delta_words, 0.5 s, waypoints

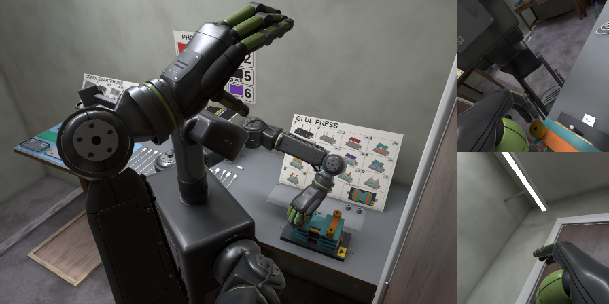R 28 150 421, 72 39 58, 33 -92 22, 96, tips 15 -12 123, 21 106 124, 4 106 125, -13 107 122, -28 104 102. L 202 812 793, 0 100 1, 86 0 50, 36, tips 15 -21 124, 23 -72 125, 6 -72 125, -10 -40 65, -22 -40 57. Base. Camera 920, -2 55 83, 100 4 0

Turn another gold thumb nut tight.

R right 0 tipaway 0t500500500 L left 1 down 1 away 3 ccw 33 tipright 1 open 1t500501500i500500500m500500500r500501501l501500501 B500500500
